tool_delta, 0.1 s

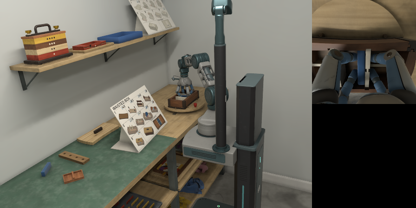R 162 743 2101, 0 100 1, 97 0 25, 43, tips 0 -33 157, 30 0 156, 0 29 156, -34 0 157. Base. Camera 817, -3 35 94, 100 9 0

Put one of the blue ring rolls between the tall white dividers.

R499499503501499500504t500498500i503500500m500503500r497500500 B500500500
